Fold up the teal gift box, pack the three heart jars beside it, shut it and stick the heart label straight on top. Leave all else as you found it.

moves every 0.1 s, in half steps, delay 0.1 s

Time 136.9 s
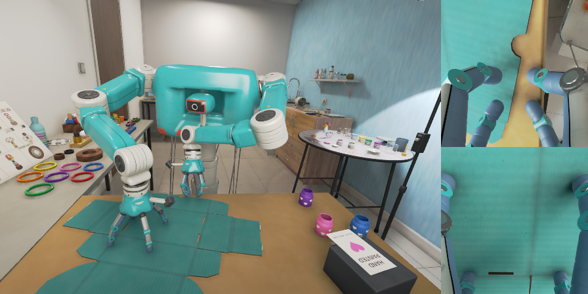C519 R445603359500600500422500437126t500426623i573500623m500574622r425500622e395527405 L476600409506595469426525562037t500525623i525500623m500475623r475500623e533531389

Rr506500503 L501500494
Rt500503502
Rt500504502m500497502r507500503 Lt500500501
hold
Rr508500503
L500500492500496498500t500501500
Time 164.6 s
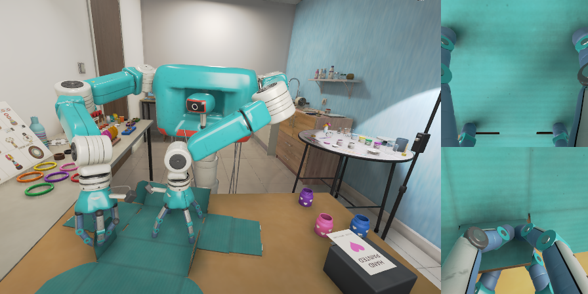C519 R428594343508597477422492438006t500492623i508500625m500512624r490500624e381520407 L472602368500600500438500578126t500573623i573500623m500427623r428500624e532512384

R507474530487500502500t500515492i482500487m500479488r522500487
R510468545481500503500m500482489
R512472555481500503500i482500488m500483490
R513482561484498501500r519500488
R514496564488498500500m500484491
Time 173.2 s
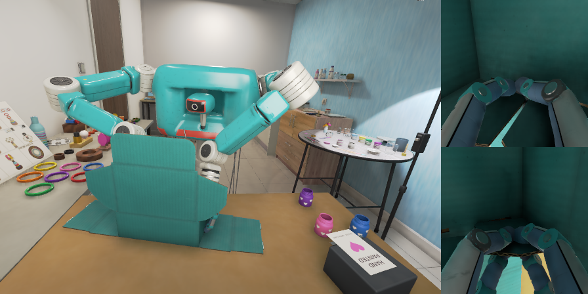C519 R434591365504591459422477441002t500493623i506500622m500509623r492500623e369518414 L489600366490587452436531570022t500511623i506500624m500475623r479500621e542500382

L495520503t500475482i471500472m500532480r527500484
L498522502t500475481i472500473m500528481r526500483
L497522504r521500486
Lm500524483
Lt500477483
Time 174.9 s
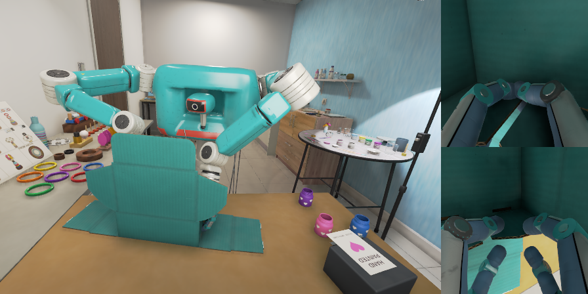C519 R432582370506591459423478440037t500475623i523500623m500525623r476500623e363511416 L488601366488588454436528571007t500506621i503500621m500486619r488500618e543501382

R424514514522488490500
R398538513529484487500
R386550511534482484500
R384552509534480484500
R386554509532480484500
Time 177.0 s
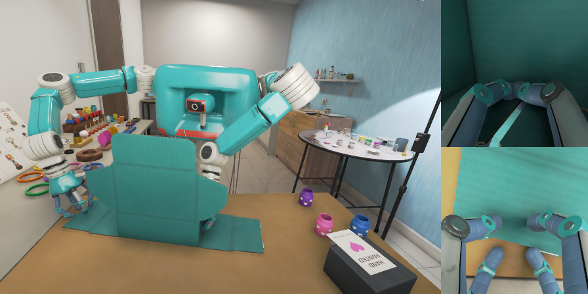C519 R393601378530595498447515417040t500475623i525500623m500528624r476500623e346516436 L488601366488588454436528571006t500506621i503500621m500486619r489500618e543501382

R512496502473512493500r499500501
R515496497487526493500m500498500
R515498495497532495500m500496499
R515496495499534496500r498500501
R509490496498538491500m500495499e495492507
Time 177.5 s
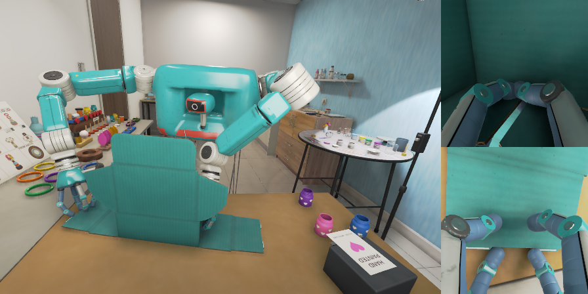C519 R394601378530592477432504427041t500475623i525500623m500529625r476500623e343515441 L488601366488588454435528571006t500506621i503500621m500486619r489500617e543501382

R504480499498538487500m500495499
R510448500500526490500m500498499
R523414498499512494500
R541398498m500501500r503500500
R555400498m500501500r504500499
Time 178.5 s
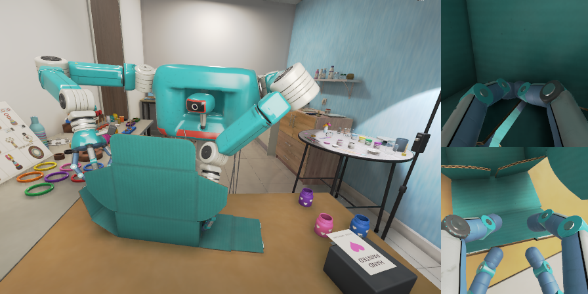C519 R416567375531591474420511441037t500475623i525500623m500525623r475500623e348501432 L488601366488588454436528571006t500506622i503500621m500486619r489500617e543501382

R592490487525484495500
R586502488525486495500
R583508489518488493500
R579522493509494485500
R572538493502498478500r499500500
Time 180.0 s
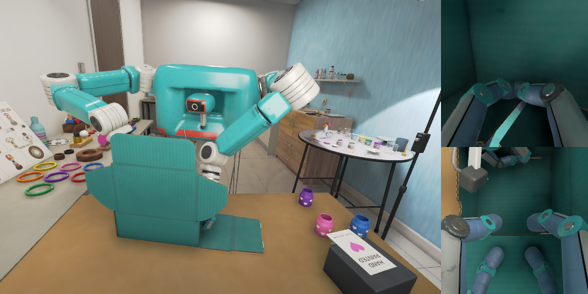C519 R450570372547588495432533435037t500475623i525500623m500525623r475500623e365509415 L488601366488588454435528571006t500506622i503500621m500486619r489500617e543501382

R403456506502500509500
R386480509502500502500
R380492508
R380498508500500498500
R384510509501500494500
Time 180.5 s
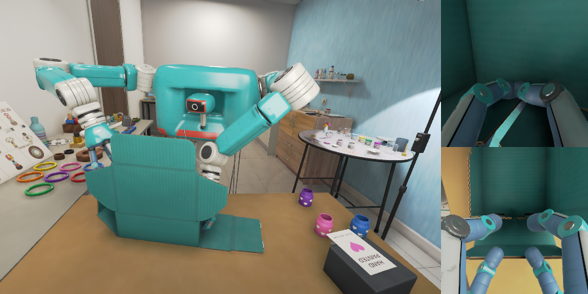C519 R422562374543590496430531435037t500475623i525500623m500525623r475500623e349503430 L488601366488588454435528571006t500506622i503500621m500486619r489500617e543501382

R393520508499500494500
R430516503499500496500
R476506499
hold
hold
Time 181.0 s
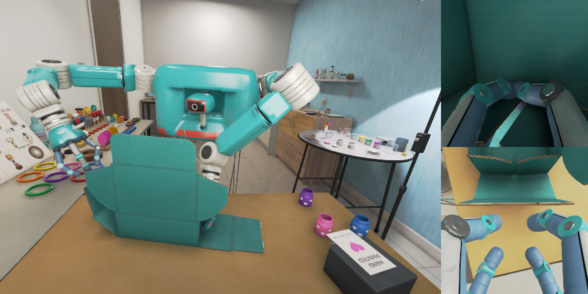C519 R404565376546588496431533435037t500475623i525500623m500525623r475500623e343505439 L488601366488588454435528571006t500506622i503500621m500486619r489500617e543501382

R490538498t500496500i504500500m500504500r496500500
R485574495t500489500i511500500m500511500r489500500e505532493
R503578496502500500500e511534486
R529558495e516530479
R558532495e522520470
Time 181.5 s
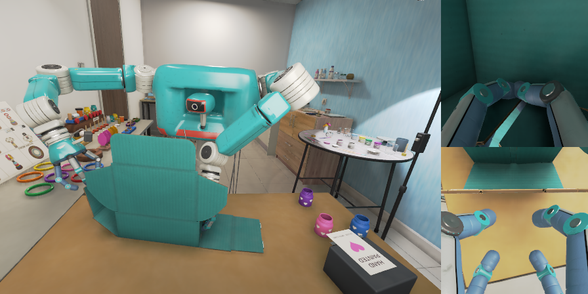C519 R404578376546589497431533435055t500465623i534500623m500534623r466500623e345511436 L488601366488588454435528571006t500506622i503500621m500486619r489500617e543501382

R579510493
R587496492m500501500
R585490492500500502500
R574494494501500506500t500499500
R566502494502500513500
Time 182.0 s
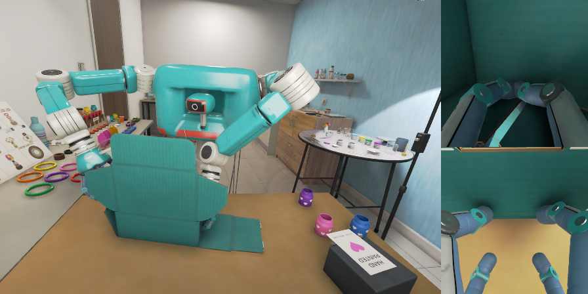C519 R425580374545589496431532435058t500464623i536500623m500536623r464500623e354513425 L488601366488588454435528571006t500506622i503500621m500486619r489500617e543501382

R556514494502500521500
R545526496503500529500
R533538498503500537500i501500501
R521544498502500541500
R509530498501500527500i502500501
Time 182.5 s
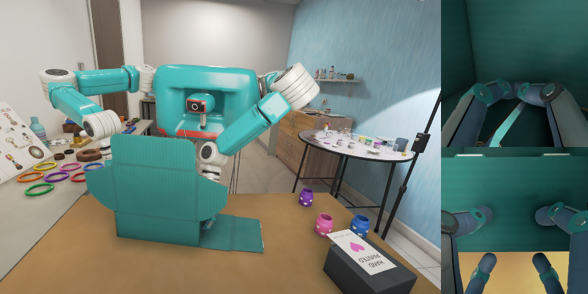C519 R437586373521598499425516436059t500464623i536500623m500536623r464500623e371512411 L488601366488588454435528571006t500506622i503500621m500486619r489500617e543501382

R500512498500500510500
hold
hold
R495512495494500499500t500504500i496500500m500496500r504500500
R492524490486500497500t500505500i495500500m500495500r501500500
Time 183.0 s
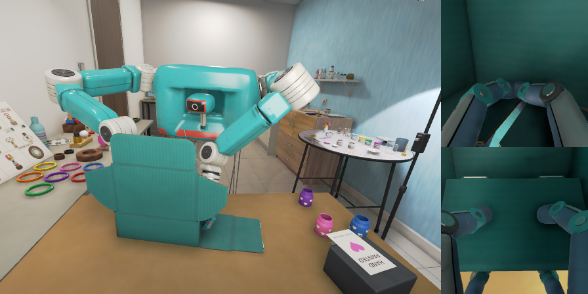C519 R437589372513599499424509436060t500463623i537500623m500537623r463500623e373512410 L488601366488588454435528571006t500506622i503500621m500486619r489500617e543501382

R488530488484500499500t500505500i500500501m500501500
R488530488482500499500t500506498i493500498m500493498r508500498
R488524488482500497500i493500498m500492498r509500498
R490518488484500497500t500506498i491500498m500490498r510500498
R492512488487498495500t500506499i493500499m500492499r508500499
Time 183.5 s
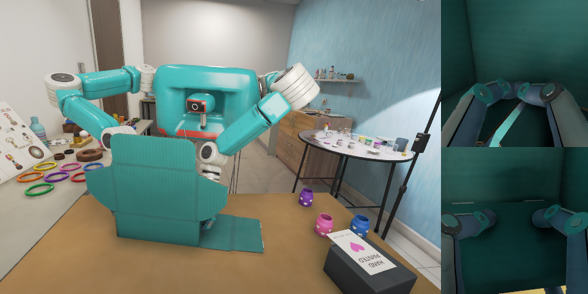C519 R435596369515597483424500435046t500469622i529500622m500528622r471500622e370517412 L488601366488588454435528571006t500506622i503500621m500486619r489500617e543501382

R492512488487498495500t500507499i493500499m500493499r507500499
R494510491489498496500t500508499i492500498m500493498r508500498
R493510493490500498500t500509498i492500498m500492498r508500498
R492510490t500510497i490500497m500491497r509500497
R492510490496500501500t500511497i489500497m500490497r510500497
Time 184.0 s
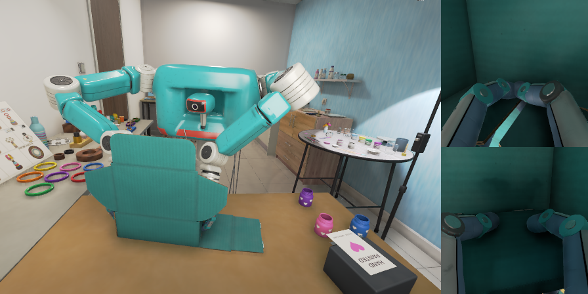C519 R435597368518595473425496434038t500472622i525500621m500523621r476500621e367518415 L488601366488588454435528571006t500506622i503500621m500486619r489500617e543501382

R490510490t500512496i488500496m500489496r511500496
R490512490498500502500t500513496i487500495m500488495r512500495
R488512490498500502500t500514495i485500494m500487494r513500495
R488512490496500501500i484500493m500485493r515500494
hold
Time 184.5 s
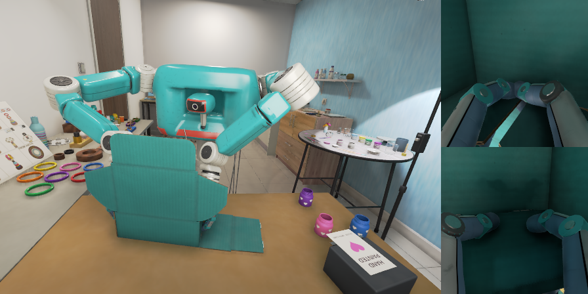C519 R434597368519594471425495434037t500472622i524500621m500523621r477500621e367519415 L488601366488588454435528571006t500506622i503500621m500486619r489500617e543501382

Rt500515494i482500492m500483492r517500492
Rt500516494i481500491m500482492r518500492
Rt500517493i480500490m500481490r519500491
Rt500518493i478500490m500480490r520500491
R488508490500500500500i477500489m500479489r521500490
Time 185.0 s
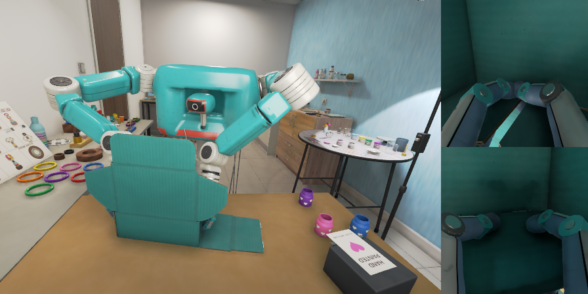C519 R434597368519594470425494434036t500473622i524500621m500523621r477500621e367519415 L488601366488588454435528571006t500506622i503500621m500486619r489500617e543501382

R488506490499500496500t500519492i476500488m500478488r522500489
R488504490497498493500t500520491i475500487m500477487r523500488
R488502490497498493500t500521491i474500486m500476487r524500487
R490504490498500500500t500522490i473500485m500475486r525500486
R492506490499502506500t500523489i473500484m500474485r526500485e507496493
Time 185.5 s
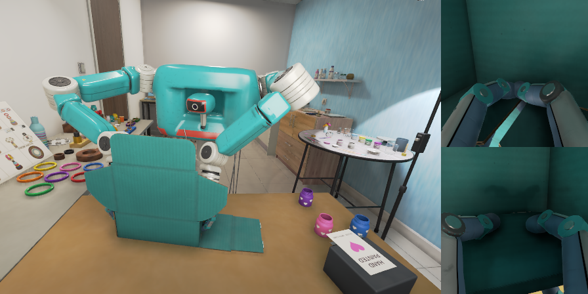C519 R434597368524593471426498433035t500473622i524500621m500522621r478500621e365519417 L488601366488588454435528571006t500506622i503500621m500486619r489500617e543501382

R492508490500504508500i472500483m500473484
R492510490500504508500t500524488i471500482m500472483r527500483
hold
hold
R491508492500500498500
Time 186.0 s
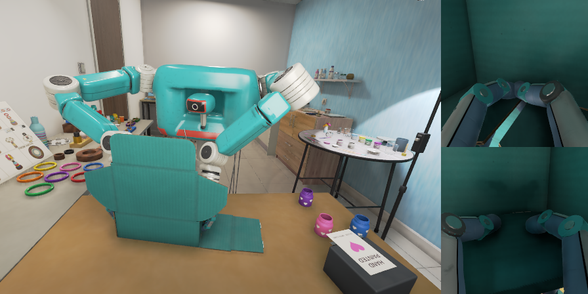C519 R434597368519594470425494434034t500474621i523500621m500522621r478500621e367518415 L488601366488588454435528571006t500506622i503500621m500486619r489500617e543501382

R493504495499498494500
R494500497500498492500
R496498499500498490500
R500496500500498490500t500517491i475500485r524500485
R504492503500496490500t500511494i481500488m500480486r520500488
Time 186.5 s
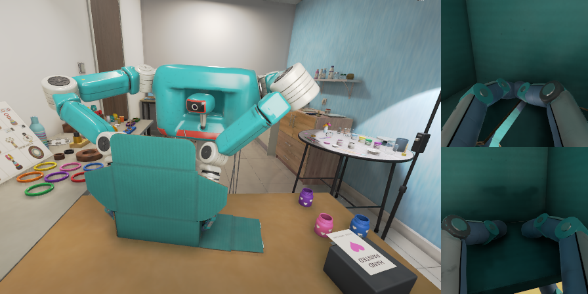C519 R433598367524592470426498433015t500486617i514500617m500515618r485500617e364519417 L488601366488588454435528571006t500506622i504500621m500486619r489500617e543501382

R502492502500496490500m500480487
R502492502498496489500
R502494502500496492500i481500488
R502494502499496496500
R502494502498496498500
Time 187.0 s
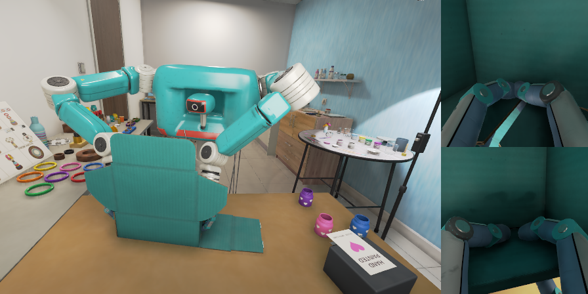C519 R433598367526592470425499433015t500485617i514500618m500514618r485500618e364519417 L488601366488588454435528571006t500506622i504500621m500486619r489500617e543501382

R502496502500498498500
hold
hold
R500498498497498504500t500508496i484500490m500484490r517500490
R501500494498500512500t500504498i489500494m500488494r512500494
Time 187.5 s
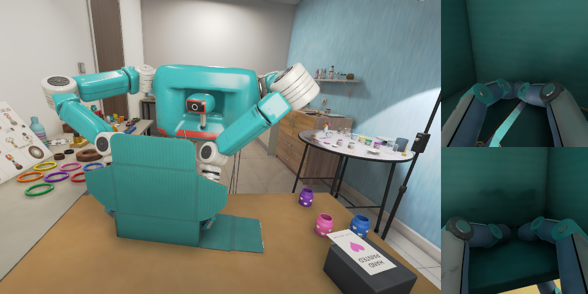C519 R433598367523592470425497433015t500486618i514500618m500514618r486500618e365518417 L488601366488588454435528571006t500506622i504500621m500486619r489500617e543501382

R503504494497504518500t500501499i492500496m500492496r507500496
R503508493496508522500t500498501i497500499m500498499r502500500
R503512493496508524500i498500499r502500499
R503514493495508526500t500498501i499500500m500501500r500500501
R503512494492508523500t500498501i500500501r499500501
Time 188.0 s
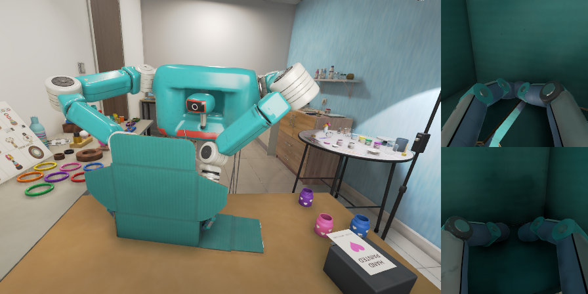C519 R433599366503594466424480438016t500484619i514500618m500513618r487500618e373519411 L488601366488588454435528571006t500506622i504500621m500486619r489500617e543501382

R504508499488508520500t500502501i496500500m500496500r504500500
R504506501491508517500t500503500r504500499
R504510501493508513500t500504500r504500499
R506516499494506511500
R506520499494506509500
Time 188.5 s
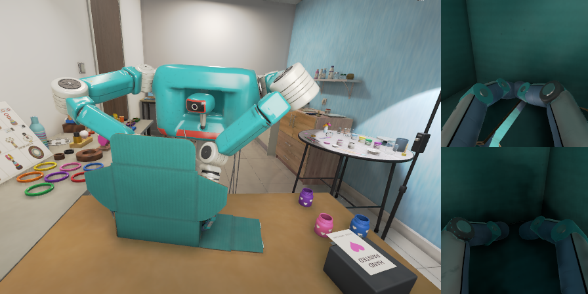C519 R433599366489592461426466442015t500484620i515500620m500512619r488500619e378519409 L488601366488588454435528571006t500506622i504500621m500486619r489500617e543501382

R504524501t500502499m500498499r502500499
R504528499
hold
R504528501
Ri496500498
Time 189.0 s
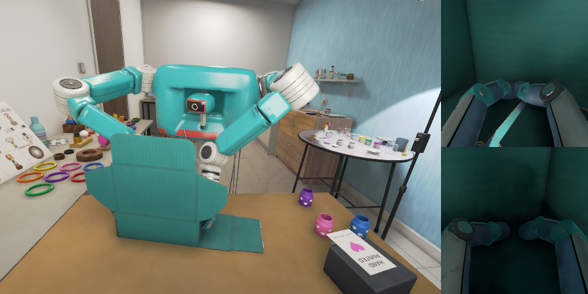C519 R433599366488592462426467442015t500484620i515500620m500513619r488500619e378519409 L488601366488588454435528571006t500506622i504500621m500486619r489500617e543501382

hold
Ri497500498m500498499r501500499
Rt500501500i499500500m500499500r501500500
R504526503t500499500i501500500m500501500r499500500
Rt500498500i502500500m500502500r498500500
R504524503491508504500t500496500i503500500m500504500r496500500
R506518503t500495500i504500500m500505500r495500500
R507512503t500492501i508500502m500509502r491500502
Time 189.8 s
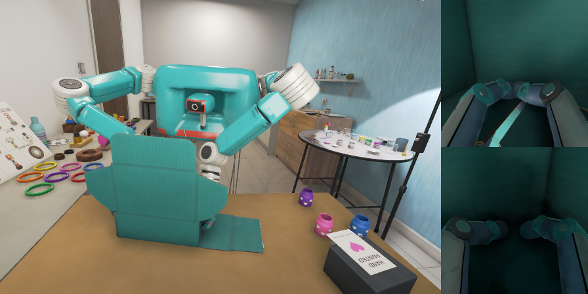C519 R433599366489592462425467443021t500481621i518500620m500515619r485500619e378519409 L488601366488588454435528571006t500506622i504500621m500486619r489500617e543501382

R512506502489504506500t500494502i511500503m500509503r491500504
R512500502t500495502i508500503m500508503r492500504
R510504502i504500501m500506502r494500502
R506508501r496500501
R506514501
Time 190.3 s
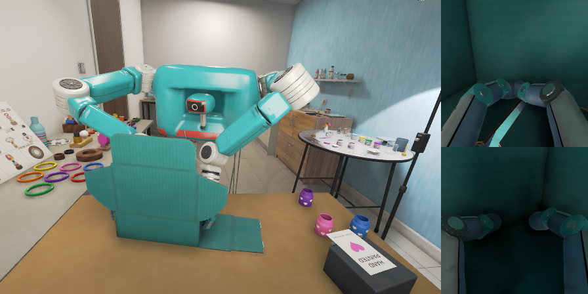C519 R434598366487591460425464444039t500473623i528500623m500526622r475500622e379520408 L488601366488588454435528571006t500506622i504500621m500486619r489500617e543501382

R506520501
R504524501t500499500
R504528503
hold
hold
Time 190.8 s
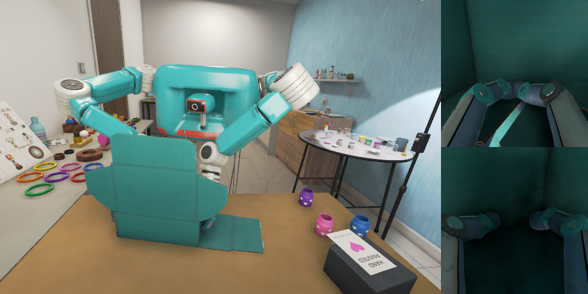C519 R434599366487591460425465444042t500472623i528500623m500527623r473500623e380520408 L488601366488588454435528571006t500506622i504500621m500486619r489500617e543501382

R500526500
hold
R500522500t500503500i497500500m500497500r504500500 Lt500482488i476500481m500518489r515500491
R500510500t500504500i496500500m500496500 L500518502t500494497i491500495m500507497r505500498
R500498500492502500500t500504500r504500500 L500514502t500501500i501500500m500499500r499500500
R496496501492498490500t500504500i496500500m500496500r504500500 L500512502t500502500i502500500m500498500r498500500
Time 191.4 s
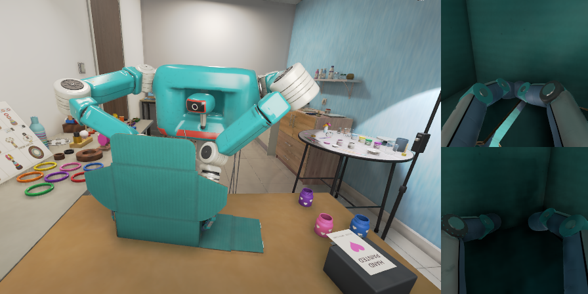C519 R434599366487591461425465444036t500475623i525500623m500525623r476500623e379520408 L488601366488588454435528571006t500506622i505500621m500486619r489500618e543501382

R492498500494492478500t500504500i496500500m500496500r504500500 L500510502t500503500i502500499m500496500r497500500
R489500502495488473500t500504500m500496500r505500500 L497506504t500504500i503500499m500495500r496500500
R489502502497488473500t500504500i496500500m500496500r505500500 L497504504t500518501i517500501m500484503r484500503
R494504501497492483500t500504500i496500500m500496500r505500500 L497502506t500521501i517500502m500486503r481500504
R498510502t500504500m500496500r505500500 L499498506t500522502i514500502m500491503r483500505
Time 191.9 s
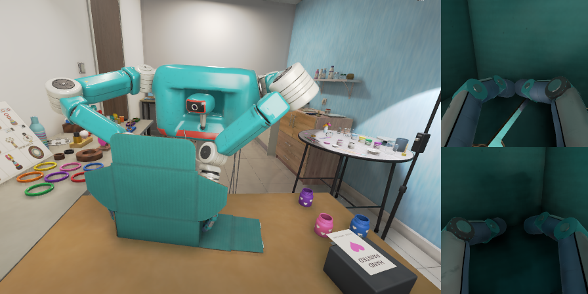C519 R433599366506591458424477439026t500480623i521500623m500520623r481500623e369520414 L488601365489588453435530570018t500511621i510500621m500480620r483500618e543501382

R500514502t500504500i496500500m500496500r505500500 L500494510t500518502i508500501m500499501r483500505
R500516500t500504500i496500500m500496500r505500500 L504488513t500510503m500501501r492500505
R500512502500500500500i496500500m500496500r500500499 L508472522t500502503m500503501r499500503
Rt500499500i496500500m500501500r499500499 L509454526t500498501
Ri496500500m500501500 L510442524506500499500t500496500m500503500r504500500e511444504
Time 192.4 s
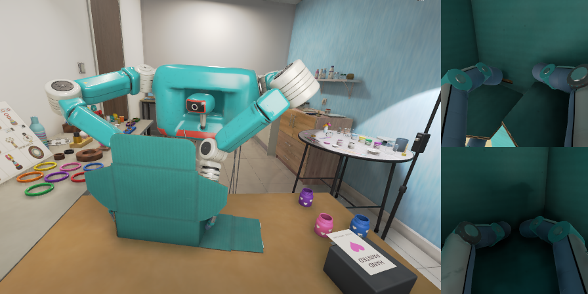C519 R433601366510590458424479438016t500486623i515500623m500515623r485500623e368521415 L489596368490587452435531570044t500530623i525500623m500473623r471500624e544496382

Ri495500500 L508438522516500501500t500497499i496500499m500504499r505500498
Rt500504499i496500498m500494498r505500498 L507432518526500501500t500492498i488500496m500512496r512500496
Rt500508497i492500495m500489495r510500496 L510436512532502502500t500499500i499500500m500502500r502500500
Rt500510496i488500493m500485493r514500494 L533464498531506506500t500495499i494500498m500507498r507500498
R498510502r513500494 L564498486527508507500t500501501i507500502m500494502r495500502
